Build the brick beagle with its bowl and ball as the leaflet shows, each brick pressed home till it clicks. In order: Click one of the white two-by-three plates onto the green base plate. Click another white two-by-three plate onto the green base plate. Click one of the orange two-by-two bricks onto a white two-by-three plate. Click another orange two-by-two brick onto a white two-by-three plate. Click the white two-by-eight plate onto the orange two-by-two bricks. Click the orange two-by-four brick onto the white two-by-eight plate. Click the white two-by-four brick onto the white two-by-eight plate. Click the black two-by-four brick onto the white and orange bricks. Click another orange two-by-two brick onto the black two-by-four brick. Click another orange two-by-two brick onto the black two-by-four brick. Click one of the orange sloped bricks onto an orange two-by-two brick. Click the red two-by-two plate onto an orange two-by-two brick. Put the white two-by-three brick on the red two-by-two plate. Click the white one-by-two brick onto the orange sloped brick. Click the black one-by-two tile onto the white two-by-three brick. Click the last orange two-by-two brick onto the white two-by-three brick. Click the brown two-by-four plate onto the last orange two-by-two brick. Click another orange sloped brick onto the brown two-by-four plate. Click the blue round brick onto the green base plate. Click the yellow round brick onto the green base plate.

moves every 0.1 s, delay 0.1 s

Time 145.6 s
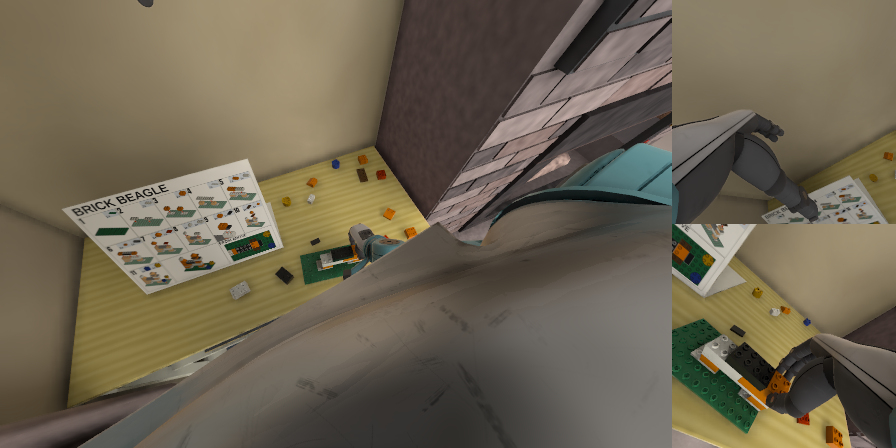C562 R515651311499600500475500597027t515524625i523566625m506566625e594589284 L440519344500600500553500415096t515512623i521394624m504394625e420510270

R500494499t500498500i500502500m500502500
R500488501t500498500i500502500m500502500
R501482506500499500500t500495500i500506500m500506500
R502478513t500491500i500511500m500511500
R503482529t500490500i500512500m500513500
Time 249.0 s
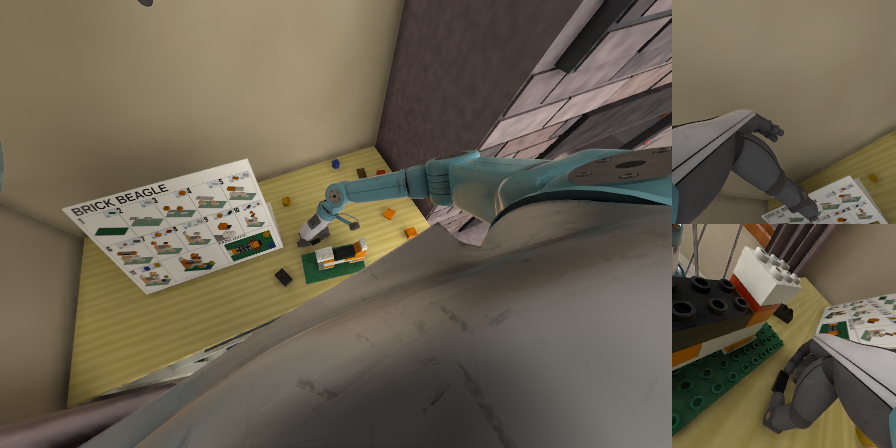C562 R480671325500600500411500455020t516520606i517566607m506543574e556582321 L440519344500600500553500415096t515512623i521394624m504394625e428519275

Ri500496500
Rt500502500i500499500
Rt501506499i501496498m500500498
Rt501510498i502493497m500500497
Rt501510498i502491496m500500497
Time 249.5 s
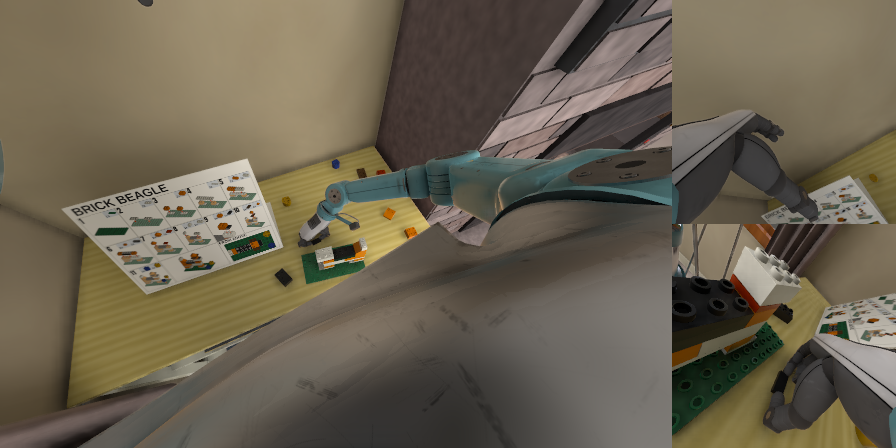C562 R481671326500600500411500455017t517522607i518564607m506543573e556582321 L440519344500600500553500415096t515512623i521394624m504394625e428519275

Ri501489495m500500497
Ri501489495m500500497
Rm500500497
hold
Rm500500497
hold
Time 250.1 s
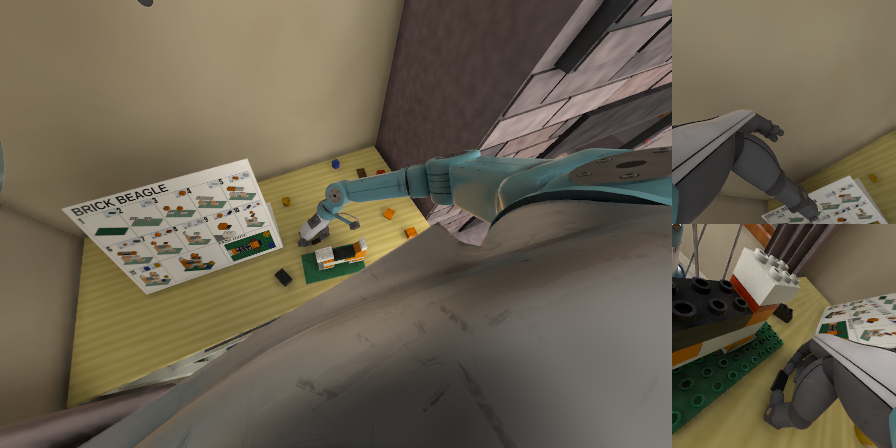C562 R481671326500600500411500455016t517523607i518565608m506543568e556582321 L440519344500600500553500415096t515512623i521394624m504394625e427519275

R500501499
R500499499t499507496m500500497
R501495498
R501486498500501500500
R501479499500504500500m500501499
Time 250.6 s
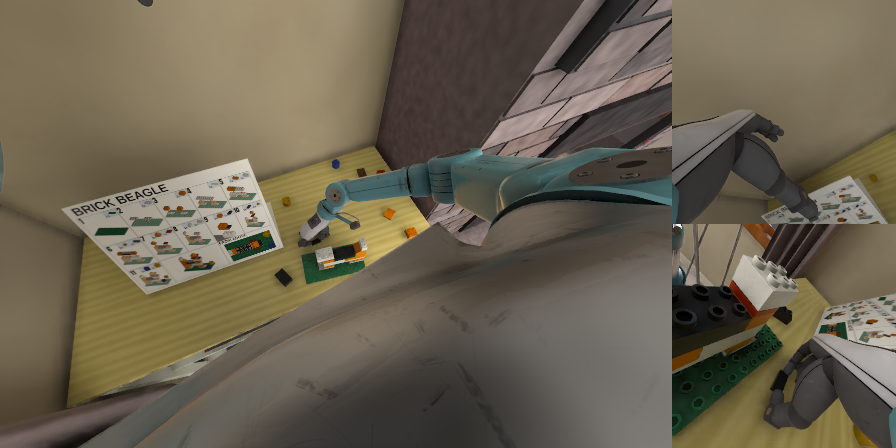C562 R481669325500600500411500455016t518524608i518565608m506544564e557581322 L440519344500600500553500415096t515512623i521394624m504394625e428519275

R501473497500511500500
R503470493500519500500
R503468488499524500500
R503468487499526500500e530501488
R503469489500528500500
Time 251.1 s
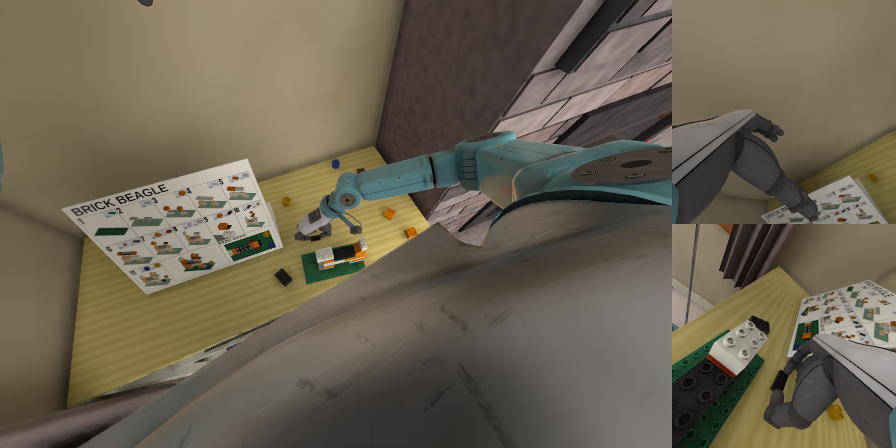C562 R482652321501600500401501488016t518524608i518565608m506544563e571575323 L440519344500600500553500415096t515512623i521394624m504394625e428519275

R503471490500529500500
R503476490500529501500
R503481490500528500500
R503487490500528500500
R503492490501528500500
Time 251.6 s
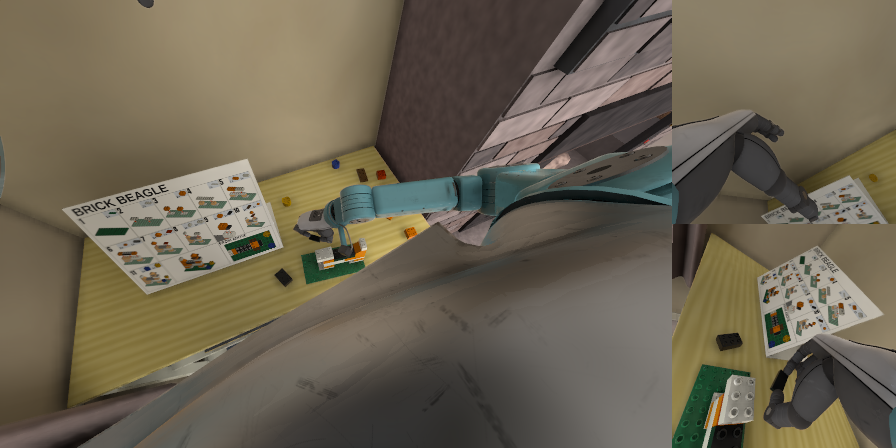C562 R484640316500600500406500534016t518524608i518565608m506544563e579581314 L440519344500600500553500415096t515512623i521394624m504394625e427520275

R503496489501528500500
R503496489500528500500
R504496489500528500500
R504496489500528500500e485520474
R503497489500527500500e482519474
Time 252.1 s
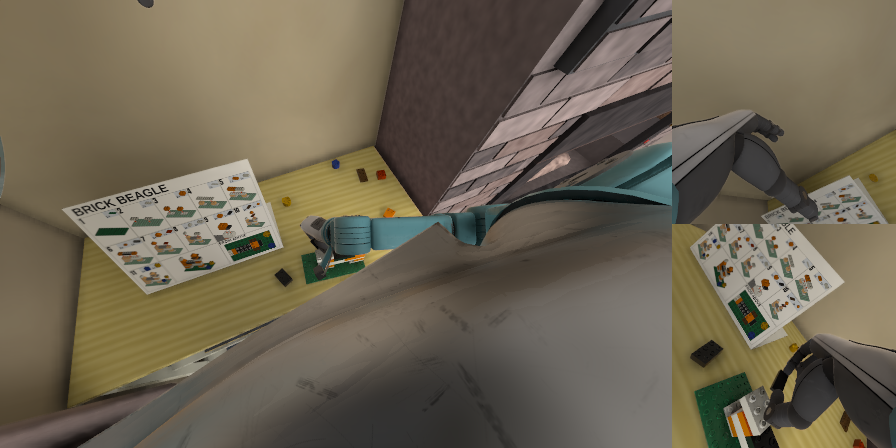C562 R486638310500600500436500577016t518524608i518565608m506544563e576593299 L440519344500600500553500415096t515512623i521394624m504394625e427520275

R503498489501526499500t497507496m500501499e480517473
R503500490501524499500e482514475
R502504492500519500500
R501509495500511500500
R500512498500505499500
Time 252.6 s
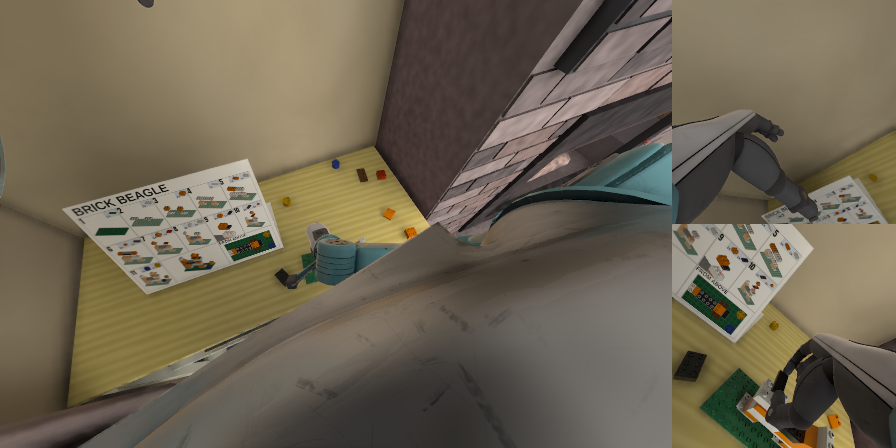C562 R487639305500600500475500597017t515524608i517566608m506545562e567601285 L440519344500600500553500415096t515512623i521394624m504394625e428520275

R500510499
R500505500
R500502500
hold
hold
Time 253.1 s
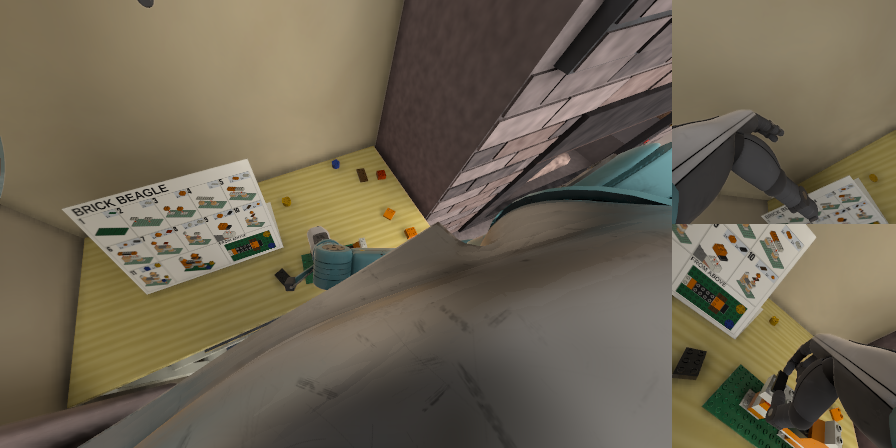C562 R487641305500600500476500597017t515524608i517566608m506545562e566602284 L440519344500600500553500415096t515512623i521394624m504394625e428520275

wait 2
R500501500500502500500
R500502500500504500500
R500503500500504500500
R500504500500503500500
R500504500
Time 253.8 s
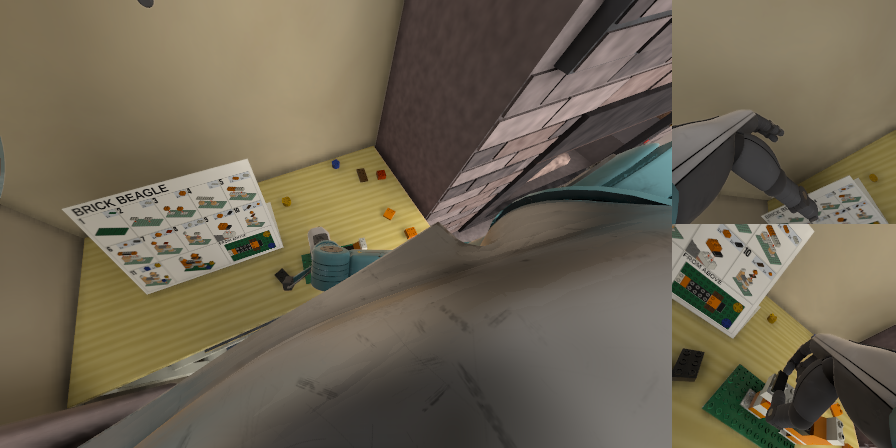C562 R487643305500600500481500598017t515524608i517566608m506545562e566602283 L440519344500600500553500415096t515512623i521394624m504394625e428520275

R500503501
R500502502
R501502502
R500502501500499500500
R499502499
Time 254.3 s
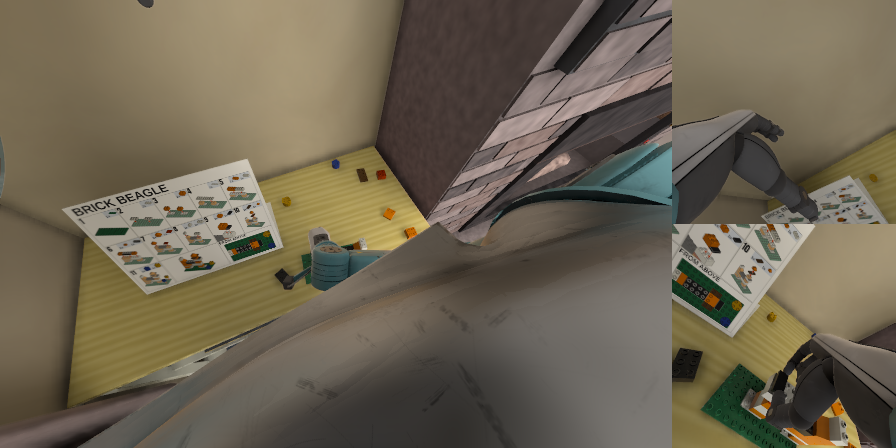C562 R488644305500600500481500598017t515524608i517566608m506545562e566602283 L440519344500600500553500415096t515512623i521394624m504394625e428520275

R500501499500500500500
R501502499500502500500
R501504500
R500507500500500500500
R500508500500499500500
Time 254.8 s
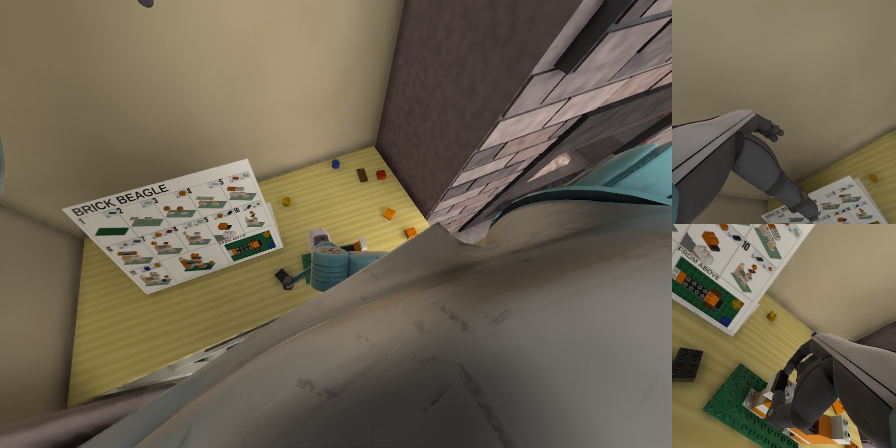C562 R487645305500600500482500598017t515524607i517566608m506545562e565602282 L440519344500600500553500415096t515512623i521394624m504394625e427520275

R500508500t501506496
hold
hold
R500505501t501503499i502491497m500500501
R501503501t501499499i501494498m500499502
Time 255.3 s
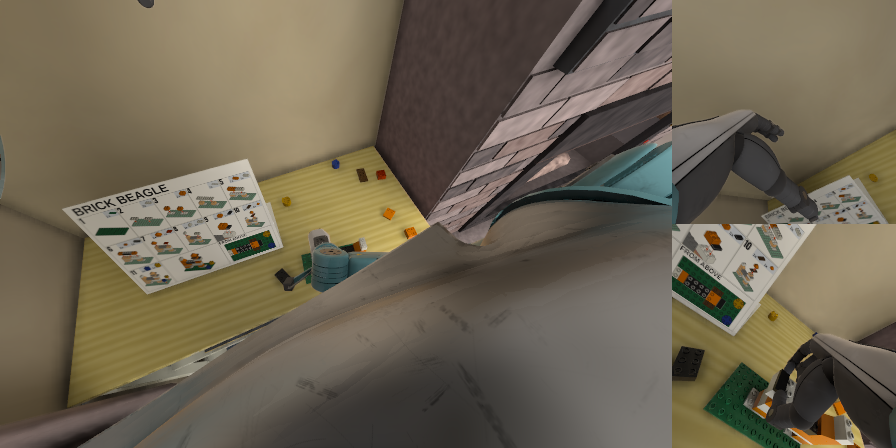C562 R487646305500600500482500598017t515524606i518566608m506545562e566602282 L440519344500600500553500415096t515512623i521394624m504394625e427520275

R500502501t500498500i500495499m500499504
Rt500499499i500494498m500499504
Rt500501499
Rt500502499
Ri501496499
Rt500501500i500498500
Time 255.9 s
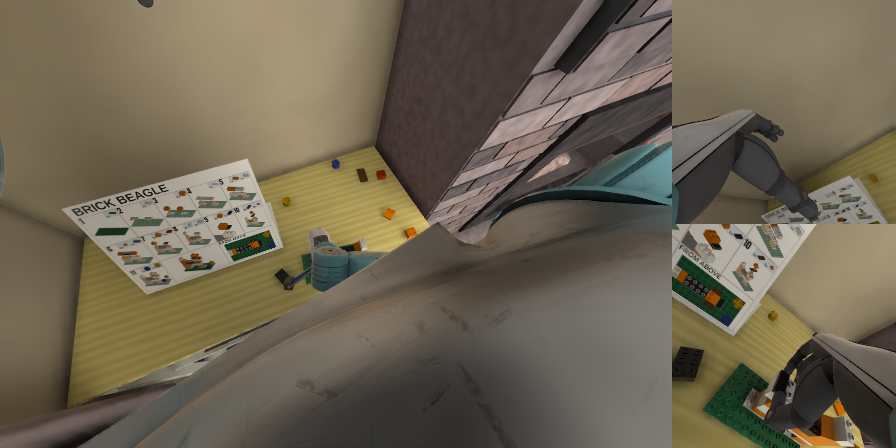C562 R487646305500600500482500598017t515522606i518564607m506544567e566602282 L440519344500600500553500415096t515512623i521394624m504394625e427520275

R501500500t500499500i500501500m500500499
R501499500t500498500
R500498500t500497500i500502500
R500493498i500501500
R500489497t500499500e499499504
R500492498t500502500i499504500m500500503e500499504
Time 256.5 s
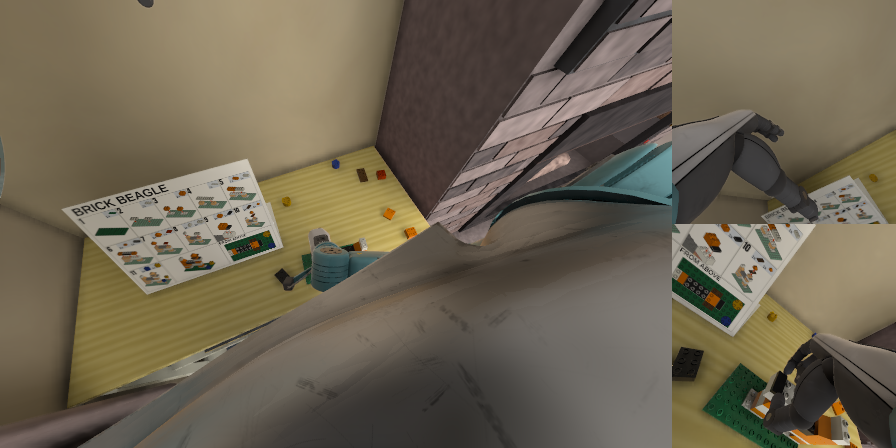C562 R487644305500600500482500598021t515519606i518567607m506544566e566602282 L440519344500600500553500415096t515512623i521394624m504394625e428520275

Rt501503500m500499505
Rt501503500m500500506
Rm500500505
Rt501502500i500497500m500500504
R500499500t501505500i501495500m500500502
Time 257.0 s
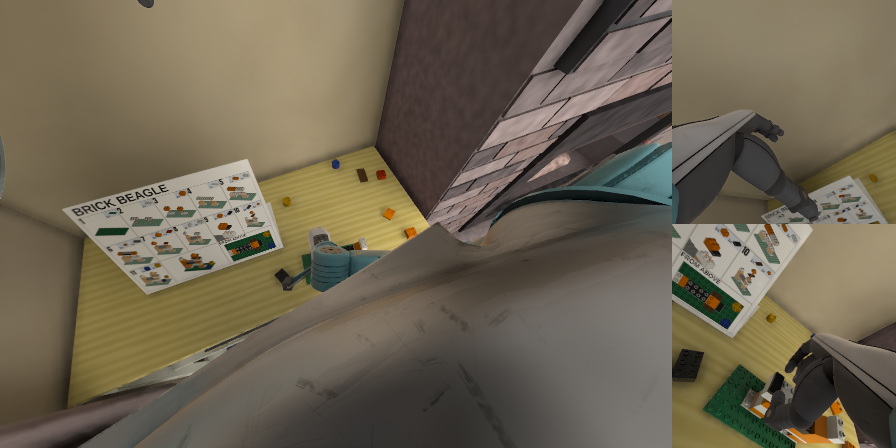C562 R488642304500600500482500598020t516523606i517570608m506544573e565602283 L440519344500600500553500415096t515512623i521394624m504394625e427520275

hold
Ri501495500
Rt500502500i500495500
R500501500t500502500i500495500
Rt500502500i500495500
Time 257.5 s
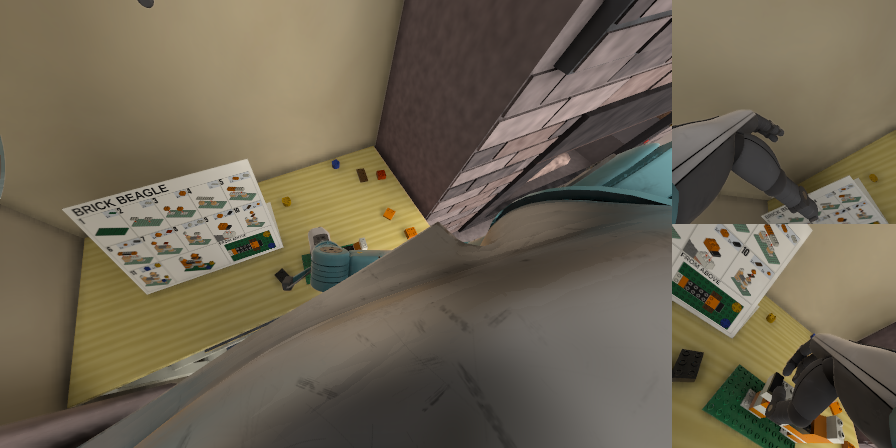C562 R488642304500600500482500598011t517528606i518563608m506544574e565602283 L440519344500600500553500415096t515512623i521394624m504394625e427520275

R500501500t501503500i501495500
R500502500t501504500i501495500
R500503500t500504500i500495500
R500503500t500504500i500495500
R500504500t500504500i501495500
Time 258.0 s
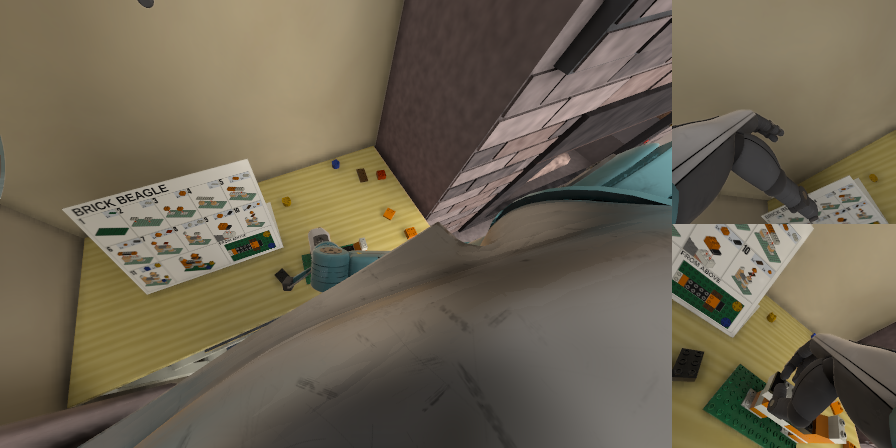C562 R487643304500600500482500598002t518533606i519556608m506544574e565602283 L440519344500600500553500415096t515512623i521394624m504394625e427520275

R500506500t500504500i501496500
R500507500
R501507499t500503500
R501507499t500502501
R502507499t500502501
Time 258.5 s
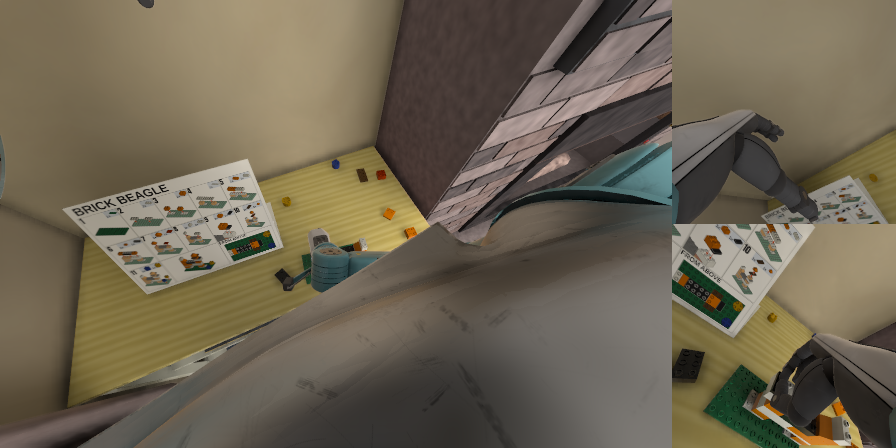C562 R487644305499600501482499598000t518538605i520551607m506544574e566602283 L440519344500600500553500415096t515512623i521394624m504394625e428520275

Rt500503501
hold
Rt500503501
Rt500503501
hold
R503503500t500499501
R503500500t500501500i500498500m500500499
R502499500t500503498i500496498m500500497
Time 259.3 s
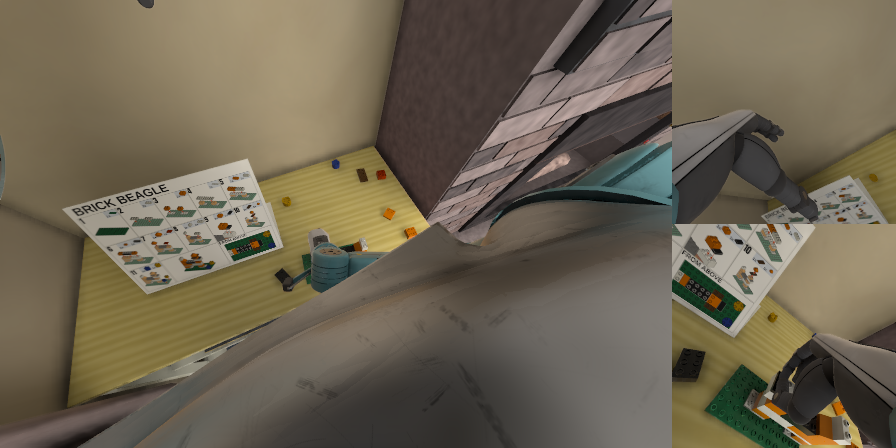C562 R487644304500600500482500598000t518540606i520552608m506544574e566602283 L440519344500600500553500415096t515512623i521394624m504394625e428520275

R501497500t501505497i501495497
Ri501495497m500500497
Rm500500497
Rm500500497
Rm500500497
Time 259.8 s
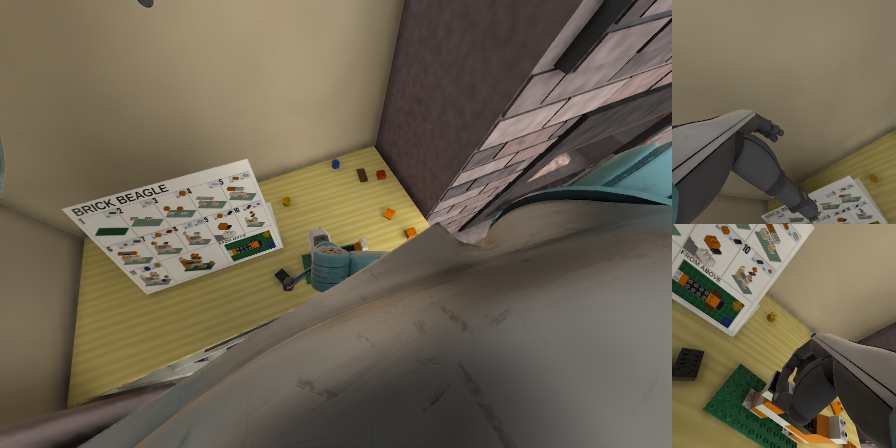C562 R488643304500600500482500598000t518540606i520551607m506544570e566602283 L440519344500600500553500415096t515512623i521394624m504394625e428520275

R500499500
R500496500t500498502i499503500m500499500
R500493500t499486502i498517501m500500504
R500488500t498479502i497526501m500500506
R500484500t498479500i497523500m500500503
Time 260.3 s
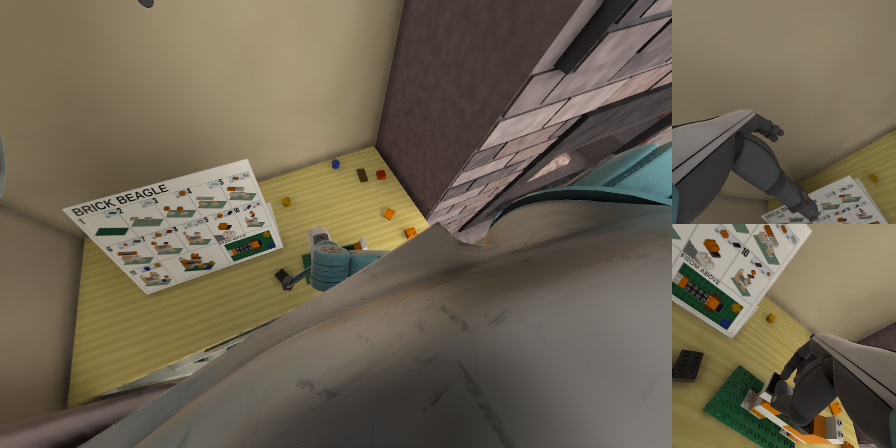C562 R488641304500600500482500598003t517533608i519560608m506543570e565602283 L440519344500600500553500415096t515512623i521394624m504394625e427520275

R500487500t498488499m500500503
R500491500t499494499
Rt500498500
hold
hold
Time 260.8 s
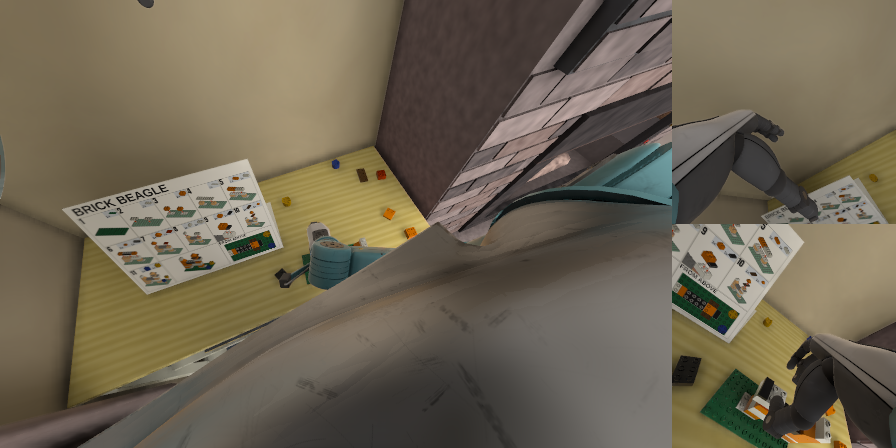C562 R488636304500600500482500598029t516517607i516578607m506543574e564603283 L440519344500600500553500415096t515512623i521394624m504394625e427520275

Rt501499501i500501502m500500501
Rt502495508i500507510m499501512
Rt502486515i502517517m498514535
Rt498477515i504523514m499537547
Rt499477508i506518506m501558537
Rt499486501i506508500m502545517
Rt500493498i504502499m502528502
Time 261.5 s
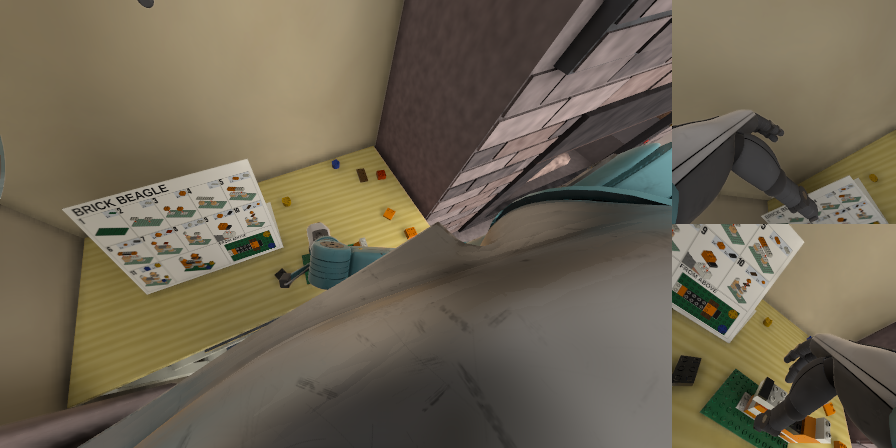C562 R488636304500600500482500598080t516494625i519603625m505576623e564603283 L440519344500600500553500415096t515512623i521394624m504394625e427520275

Rm501513499
Rm500507500
hold
hold
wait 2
R505499502t499510502i501500500m500497500
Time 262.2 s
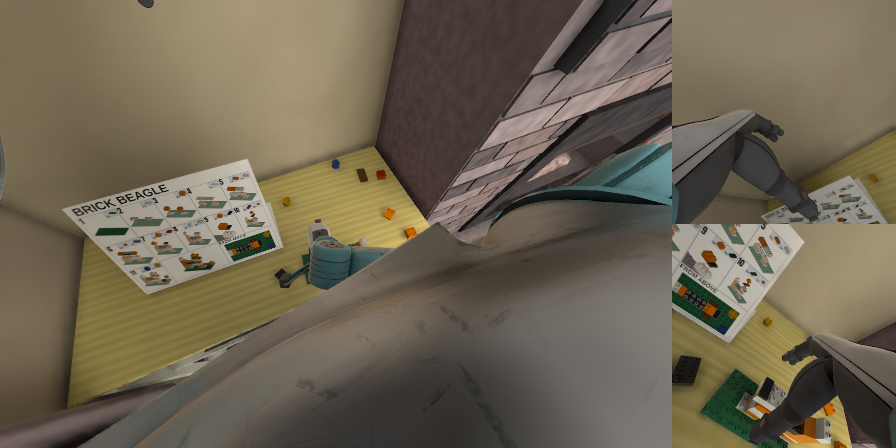C562 R488636304500600500482500598096t516487623i523601626m506606625e564603283 L440519344500600500553500415096t515512623i521394624m504394625e427520275

R512498505500499500500t499515502i501494500m500491500
R523496508t499517502i501491500m500488500e525491510
R534494512500499500500t500513500i500493499m500488500
R545493517500498500500t500510500i500492499m500488500
R552492520500498500500t500504500i500491500m500488500
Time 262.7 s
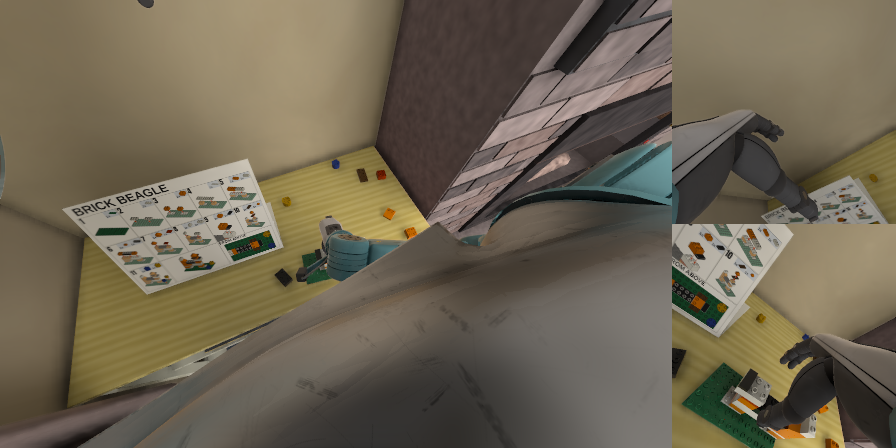C562 R497634308500600500480500598074t515504625i524592626m506595625e575599286 L440519344500600500553500415096t515512623i521394624m504394625e428520275

R553494520500498500500t500503500i500501500m500499500e558458516
R551499519500498500500t500508500i499500500m500500499e554450517
R550510519500498500500t500502500i500497500m500497500e547445515
R551519519i500497500e539444513
R552524519500498499500i500497500e529446513
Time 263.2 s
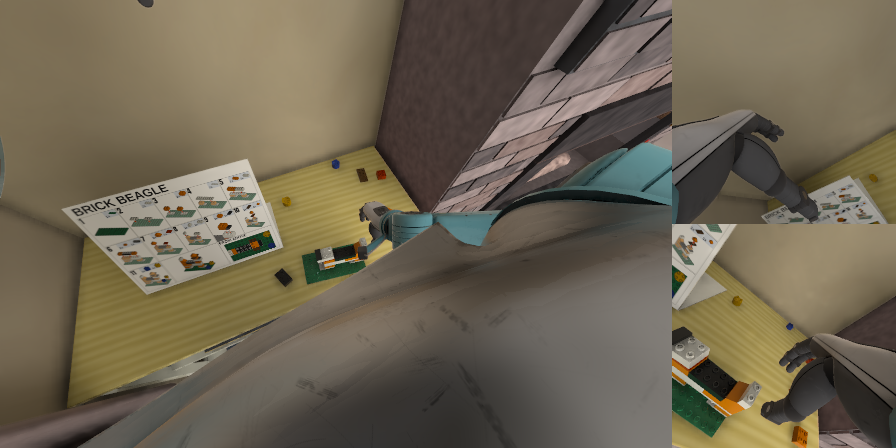C562 R525634318499600500476500597059t515513625i523587626m506587625e604575294 L440519344500600500553500415096t515512623i521394624m504394625e428520275

R551526519t500501500i500501500m500500499e519452514
R550526519501498500500t500505500i500499500m500499500e512460512
R548525518500498500500t500500499i500497500
R542522516500498500500t500502499i500499499m500497500
R534519513t500497500i500498500m500499500
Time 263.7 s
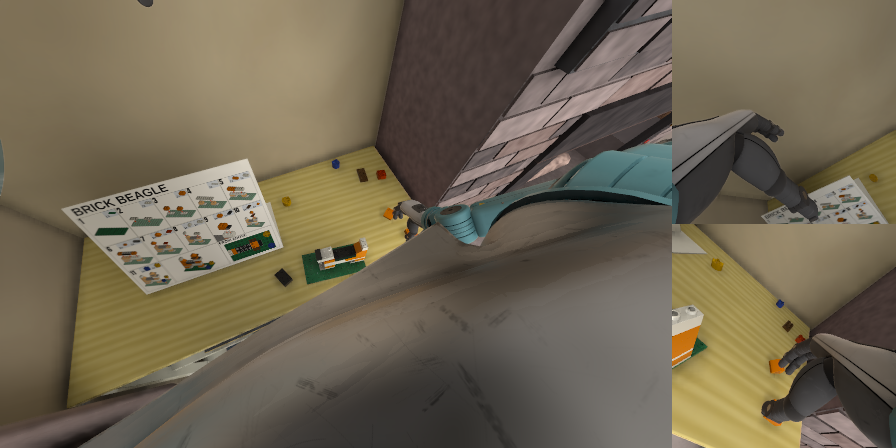C562 R554648329500600500473500596054t515514624i524584626m506582625e614549301 L440519344500600500553500415096t515512623i521394624m504394625e428519275

R522516507m500501500
R511513504i500499500m500501500
R504509502
R501504501
R500502500
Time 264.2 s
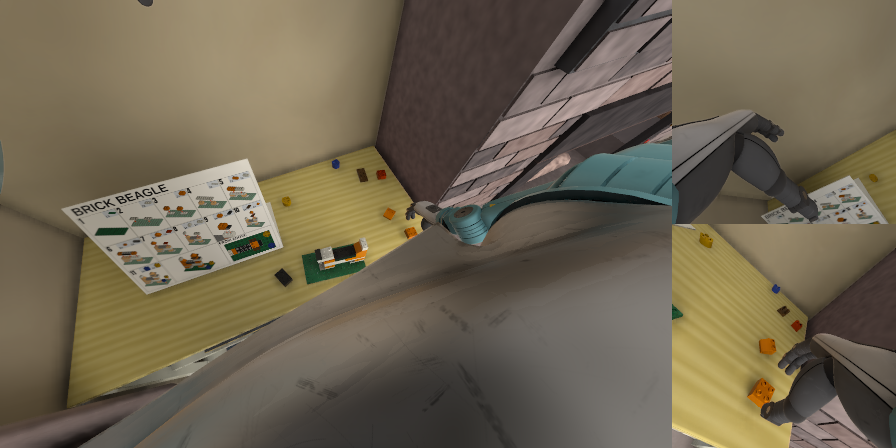C562 R563655333500600500472500596056t515511624i524582625m506582625e614550300 L440519344500600500553500415096t515512623i521394624m504394625e428519275

hold
R500500499500499500500
hold
R500500500
hold
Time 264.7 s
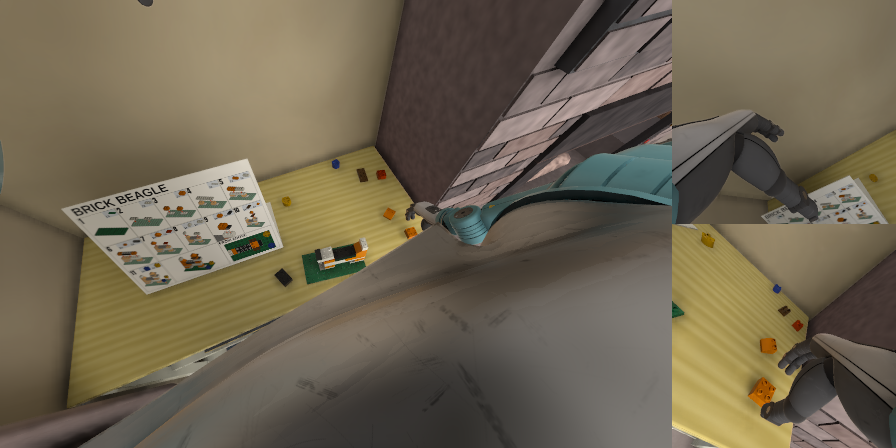C562 R563655332500600500471500596056t515511624i524582625m506582625e614551300 L440519344500600500553500415096t515512623i521394624m504394625e428519275

R500501500t500503500i500497500m500497500
R500506500t500505500i500495500m500495500
R499512500
R499515500t500504500i500495500m500495500
R499515500500501500500t500504500i500495500m500495500
R500513500t500504500i500495500m500495500
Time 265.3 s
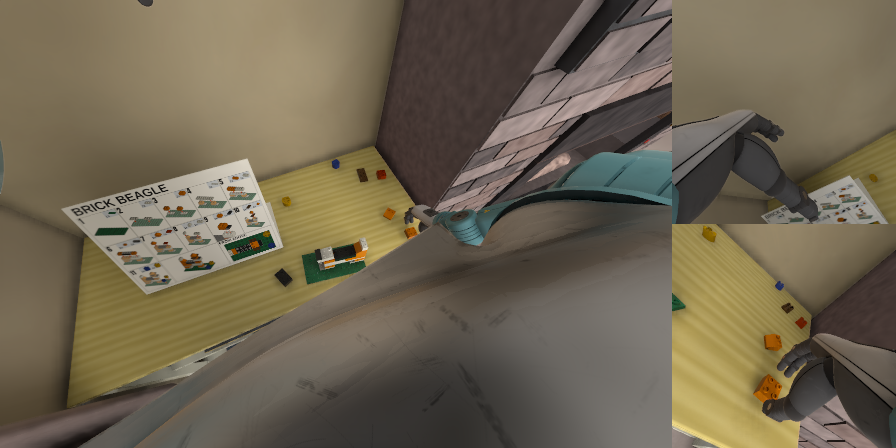C562 R562661333500600500471500596045t515516625i524576625m506576625e614555297 L440519344500600500553500415096t515512623i521394624m504394625e428519275

R500510500500500500500t500504500i500495500m500495500
R500506500t500504500i500495500m500495500
R500503500t500504500i500495500m500495500
Rt500505500i500495500m500495500
R500501500t500505500i500495500m500495500
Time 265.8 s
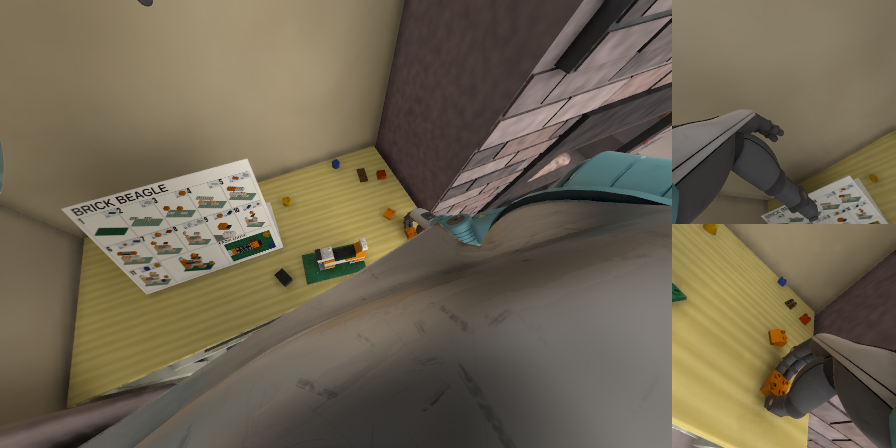C562 R562665332500600500472500596032t515522625i523569625m506568625e613560295 L440519344500600500553500415096t515512623i521394624m504394625e428519275

Rt500501500i500495500m500495500
R500500500t500506498i500498499m500498499
Rt501518495i499493498m500494497
Rt503529491i498489496m499490495
R500499500t503529491i498487496m499488495
R500494500i498486496m499486495
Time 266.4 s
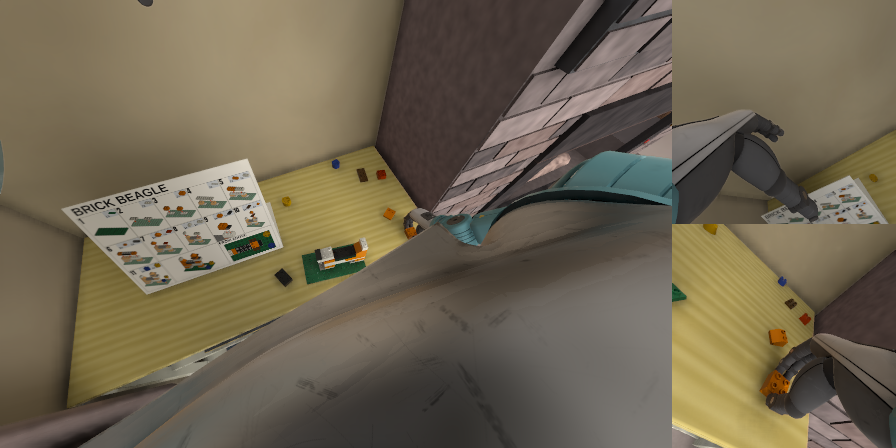C562 R562665332500600500472500596026t515525624i524566625m506566625e613560295 L440519344500600500553500415096t515512623i521394624m504394625e428519275

R498488500
R490479496
R479470492
R466466487500501500500
R457465484
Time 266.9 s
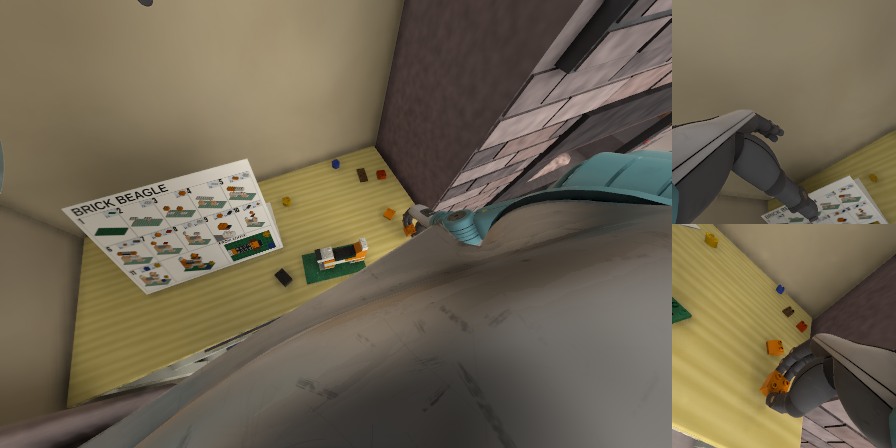C562 R558656331500600500472500596026t515525624i523566625m506566625e614554298 L440519344500600500553500415096t515512623i521394624m504394625e428519275

R453465482
R452466481500501500500e490526496
R452467481
R450469481
R448477480499501500500
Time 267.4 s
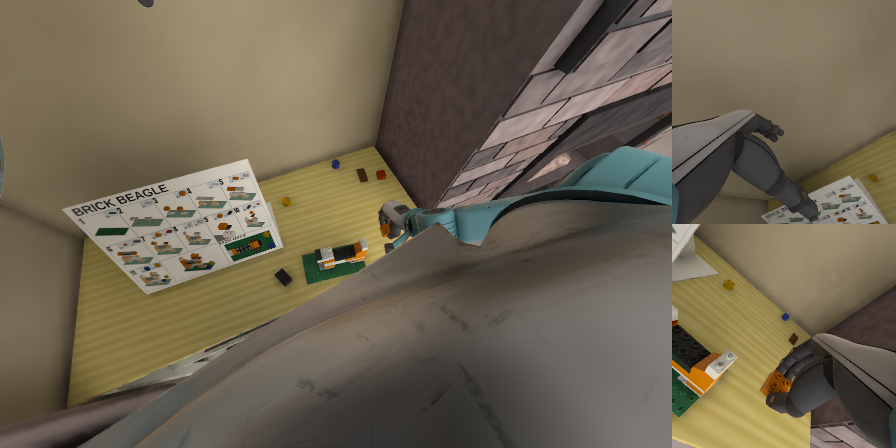C562 R533637321500600501474499596026t515525624i523566625m506566625e609565297 L440519344500600500553500415096t515512623i521394624m504394625e428520275

R445485479
R445493479500501500500e442555487
R447499480e441543489
R454504482e449531489
R464507486e460520490
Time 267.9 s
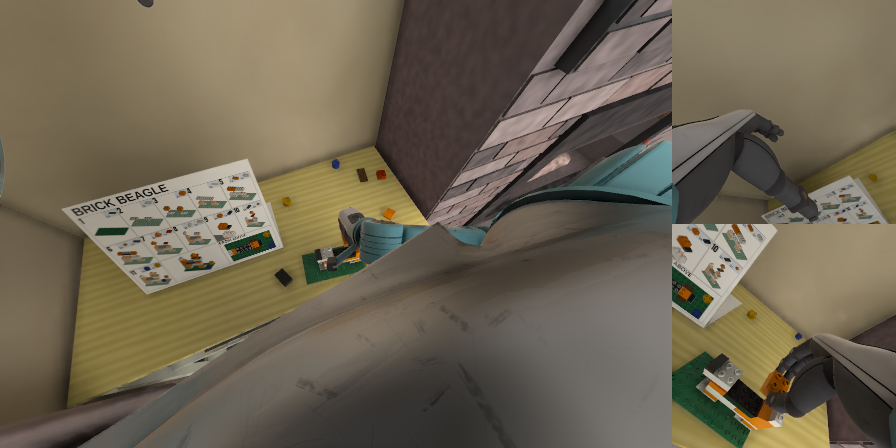C562 R502630309500600500475500597026t515525624i523566625m506566625e578597288 L440519344500600500553500415096t515512623i521394624m504394625e428520275

R479510492500501500500e478510493
R491512497e493503496
R498510499
R500506499
hold
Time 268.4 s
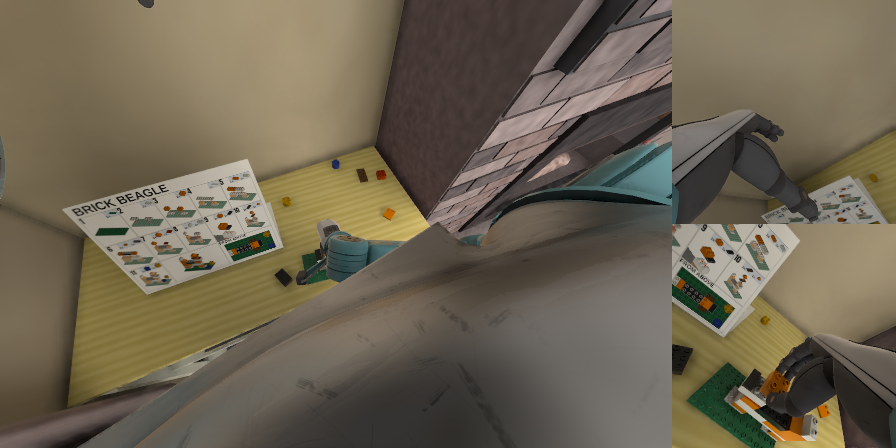C562 R494635306501600500476500597026t515525624i523566625m506566625e572600286 L440519344500600500553500415096t515512623i521394624m504394625e427520275

R500501500
hold
hold
hold
R499504500500498500500
R498507499500497500500
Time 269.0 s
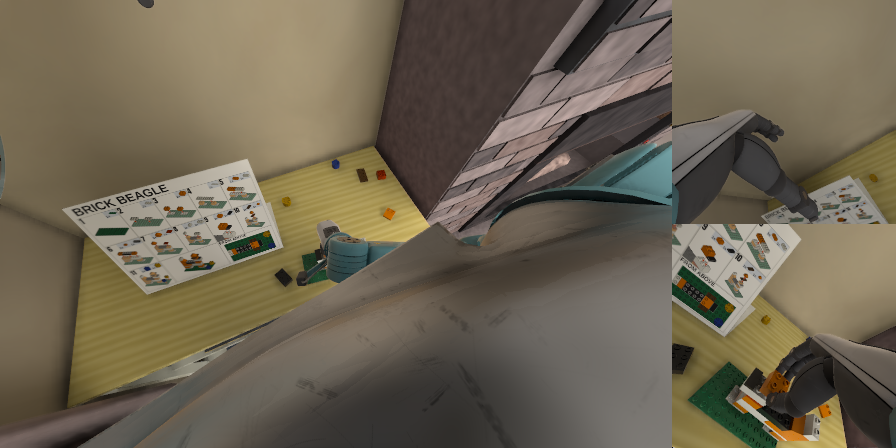C562 R494636306500600500476500597026t515525624i523566625m506566625e572600286 L440519344500600500553500415096t515512623i521394624m504394625e427520275

R498506500
R499504501
R499503502t502528491
R500503502
R500503501500499500500
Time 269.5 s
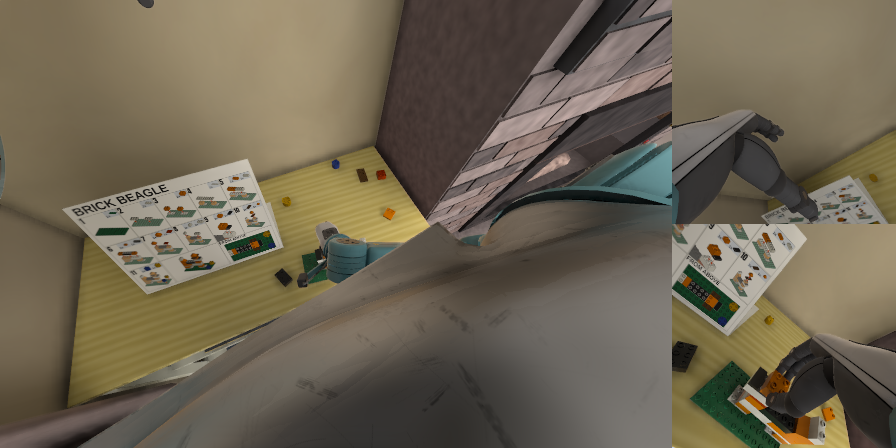C562 R493638306500600500473500596026t515525624i523566625m506565625e572600286 L440519344500600500553500415096t515512623i521394624m504394625e427520275

R500503500
R501503499500500500500
R501504499500502500500
R501507500500501500500
R500510500
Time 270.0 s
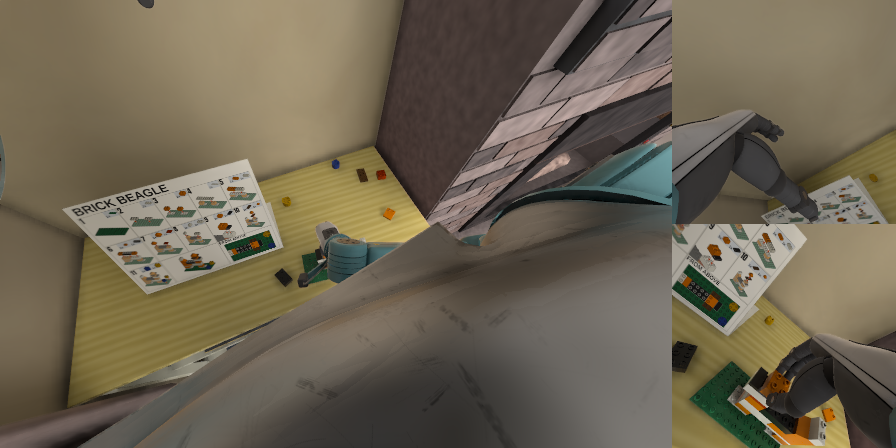C562 R493638306500600501474499596026t514525624i523566625m506566625e572600286 L440519344500600500553500415096t515512623i521394624m504394625e427520275

R500512500499499500500
R500514500
hold
hold
R501503500
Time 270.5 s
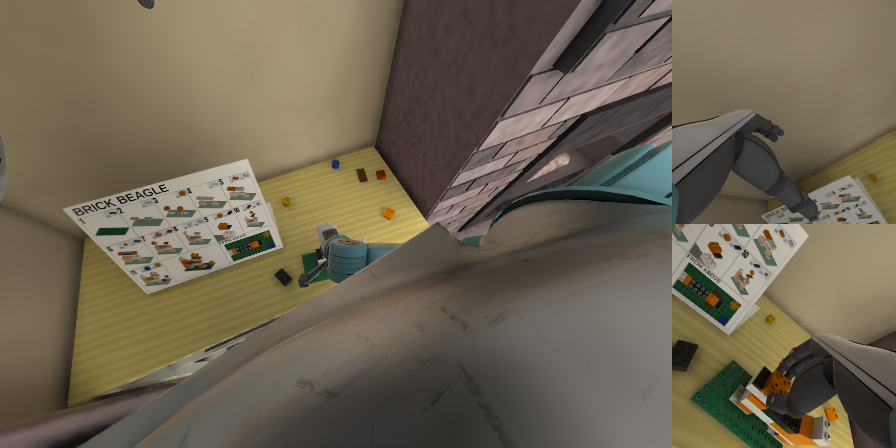C562 R493640307499600500473500596026t514524624i523565625m505564624e573600286 L440519344500600500553500415096t515512623i521394624m504394625e427520275

R501500500
R500500500
hold
hold
R500500500t501515496i500493498m500494497
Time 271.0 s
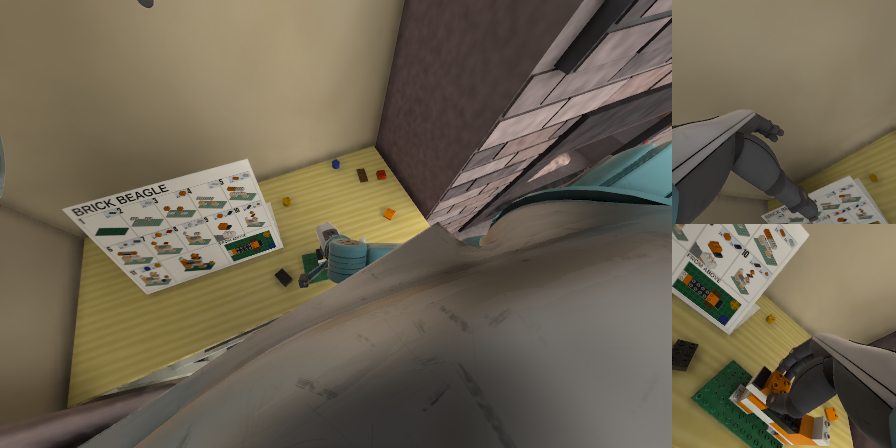C562 R493640306500600500473500596026t514524624i523565625m506565625e573600286 L440519344500600500553500415096t515512623i521394624m504394625e427520275

R500499500t500499500i500499500m500499500
R500498500i500501500m500501500
R500497500t500499500i499502500m500501500
R500492500t500499500i500502500m500502500
R500486501t500498500i500503500m500503500
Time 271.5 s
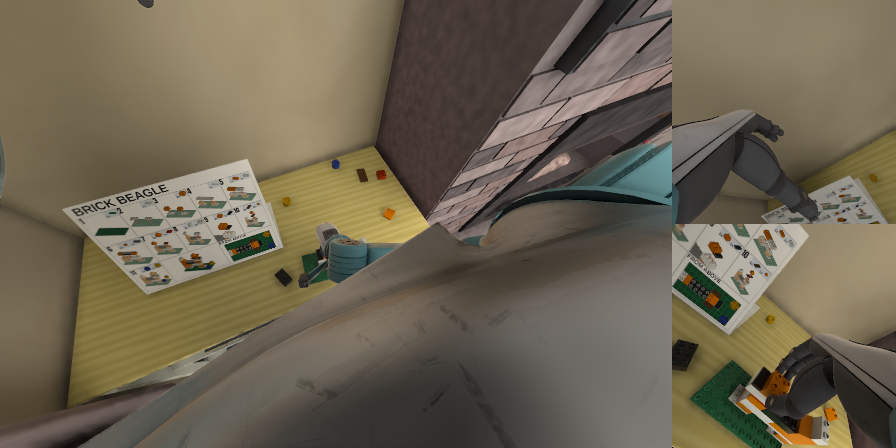C562 R493639306500600500473500596030t514522625i523567625m506567625e573600286 L440519344500600500553500415096t515512623i521394624m504394625e427520275

R502480505500503500500t500493500i500508500m500509500
R504479512500507500500i500509500m500510500e494500508
R509484525500513500500t501496500i501507500
R513490538500519499500m501503500
R517495547500525499500
